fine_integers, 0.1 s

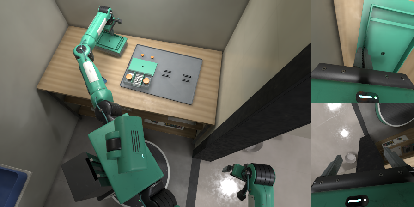R 434 -334 1092, 0 0 -100, -53 85 0, 110. L 368 920 892, 2 3 -100, -80 -60 -4, 2. Base. Camera 111 -166 2014, 19 34 -92, 85 -52 -1
43361,-33392,109239,8712,-30143,1,11000,36829,92026,89201,-27767,13827,-83,236,0,0,0

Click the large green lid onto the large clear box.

43378,-33420,109222,8712,-30145,-15,11000,37007,92730,88888,-27824,14005,-120,0,-10,3,-1
